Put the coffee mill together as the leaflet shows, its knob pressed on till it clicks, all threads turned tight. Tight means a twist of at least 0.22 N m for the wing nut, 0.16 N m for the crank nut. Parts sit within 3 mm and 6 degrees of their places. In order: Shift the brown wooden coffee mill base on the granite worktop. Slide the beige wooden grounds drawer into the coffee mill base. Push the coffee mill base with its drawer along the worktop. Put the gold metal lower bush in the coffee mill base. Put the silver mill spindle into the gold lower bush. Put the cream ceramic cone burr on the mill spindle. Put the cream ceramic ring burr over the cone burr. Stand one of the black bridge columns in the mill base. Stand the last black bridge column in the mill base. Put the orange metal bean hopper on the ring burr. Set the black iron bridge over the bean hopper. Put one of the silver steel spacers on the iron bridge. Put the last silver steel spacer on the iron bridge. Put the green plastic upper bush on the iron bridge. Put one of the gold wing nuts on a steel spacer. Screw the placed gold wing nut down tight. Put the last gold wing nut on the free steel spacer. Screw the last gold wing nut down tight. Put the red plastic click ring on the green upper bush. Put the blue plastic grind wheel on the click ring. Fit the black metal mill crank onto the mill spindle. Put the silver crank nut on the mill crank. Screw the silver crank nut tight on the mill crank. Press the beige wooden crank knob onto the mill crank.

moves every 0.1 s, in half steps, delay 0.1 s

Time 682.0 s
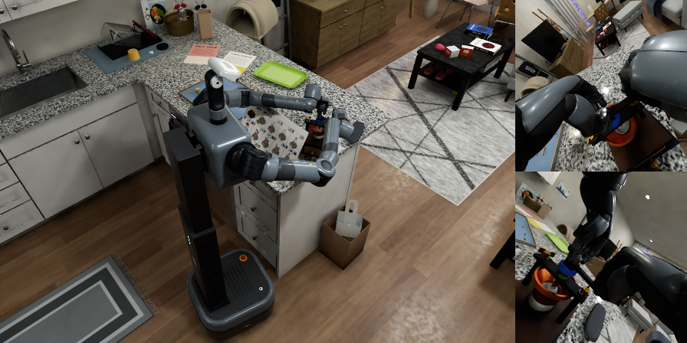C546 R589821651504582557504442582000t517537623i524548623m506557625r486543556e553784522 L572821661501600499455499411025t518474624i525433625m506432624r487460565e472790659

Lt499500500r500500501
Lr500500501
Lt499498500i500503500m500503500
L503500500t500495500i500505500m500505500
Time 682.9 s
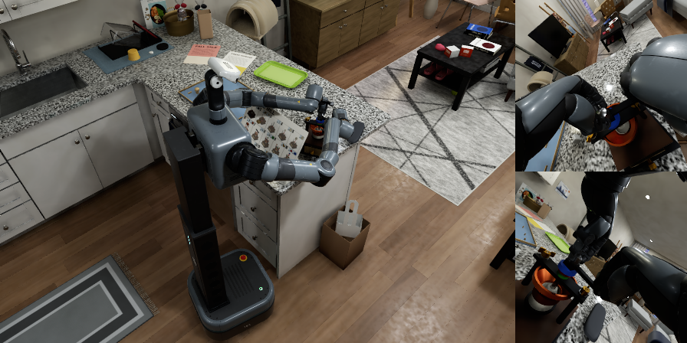C546 R589821651504582557504442582000t517537623i524548623m506557625r486543556e553784522 L572821661500600500458500409018t517472624i525437625m506437625r487460566e474789658

Lt503471488i499513495m500514493
L502500501500508500500t503471489i499513496r500500497
L502500501500546500500m500515493r500500497
L502500501499586502500i499514495
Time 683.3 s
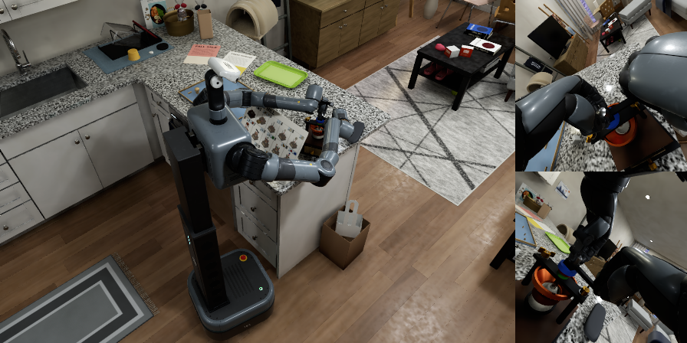C546 R589821651504582558504442582000t517537623i524548623m506557625r486543556e553784523 L572821661500600500455500410015t517469623i525438624m506437625r487460563e473790658

L502500501499604502500t503473489r500500497
L503500503498600499500e447472537
L503498503498564499500t498474489r500499497
hold
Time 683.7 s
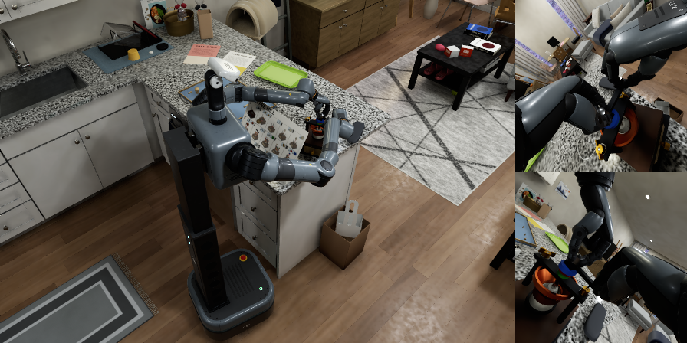C546 R589821651504582557504442582000t517537623i524548623m506557625r486543556e553784522 L572821660499600500408499460012t523467623i525439624m506438624r487460560e461786666

Lt493476490r500499498
hold
hold
Lt494481493i499509497m500510496r500499499
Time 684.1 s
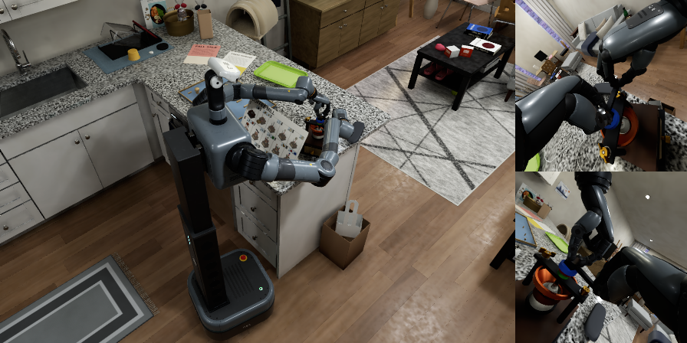C546 R589821651504582557505443582000t517537623i524548623m506557625r486543556e553784522 L572821660499600500405499468012t524467623i525439624m506438624r487459557e460785667

Lt497493498i500503499m500504499r500499500
Lt500501500i500499500m500499500r500500501
Lt500501500i500499500m500499500r500501501
Lt499501500i500498500m500498500
L500502503500502500500t499501500i500498500m500498500
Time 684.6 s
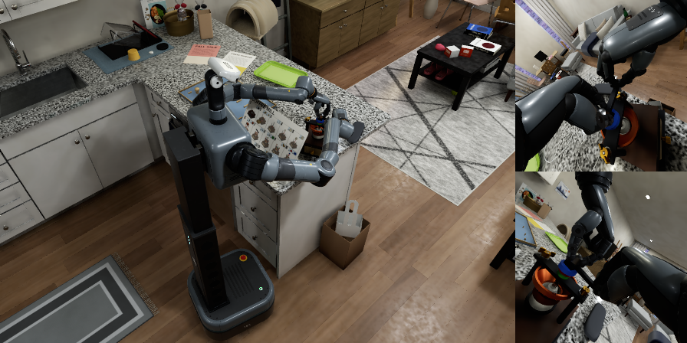C546 R589821651504582557504442582000t517537623i524548623m506557625r486543556e553784522 L572821661500600500405500468016t525470623i525438624m506436625r487458557e460785667

Lt499502500i500497500m500497500
L502502501t499502499
hold
Lt499501499
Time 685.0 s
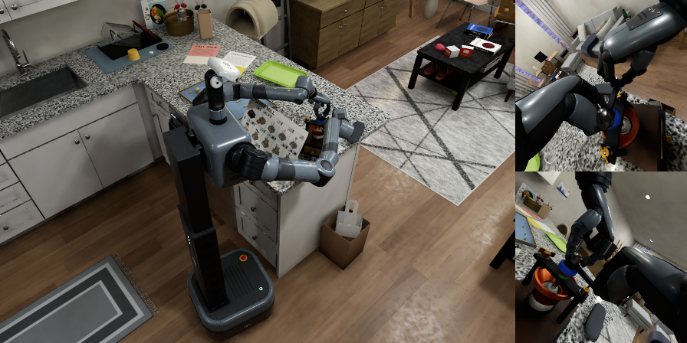C546 R589821651504582557504442582000t517537623i524548623m506557625r486543556e553784523 L572820661500600500405500469022t524472623i525435624m506433625r487459558e460785667

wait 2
Lt500499501
Lt499500501r500500501
Lt497500501i500499500r500501504
Rt501507498m500489494 L503500500t497503500i500497500m500497500r500501505
Rt500502499i500499499m500496498 L503490500t496503500i500496500r500501506
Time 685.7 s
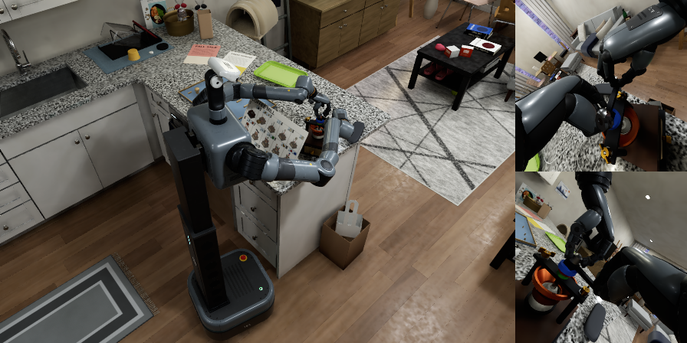C546 R589821651504582557504442582000t517537623i524548623m506557625r486543556e553784523 L572821661500600500405500469023t522473623i525434624m506433625r487459559e460785667

R503502500t500499500i500501500m500501500 L502480501t497503500
R503484497t500498500i500502500m500501500 L500476500t497501500r500500503
R501462496t500497500i500502500m500501499 L501474498r500500502
R501446496t500497500i500503500m500502499 L501474498
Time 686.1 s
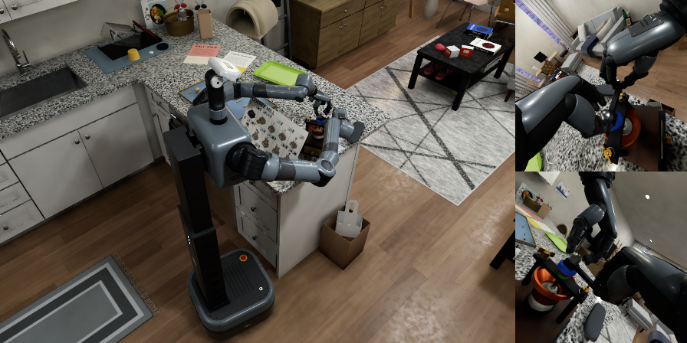C546 R589820651504582557505443582002t517536623i524550623m506559626r486543556e554784522 L572817661500600500405500469029t518476623i526430624m506430625r487460565e460783667

R497448495t500492500i501513501m500507499r500499504 L498476499
R498466496t500487501i502517502m500512500r500498506 L497484500
Rt500485500i502518501m500514500r500498507
Rt500491500i501514501r500499506
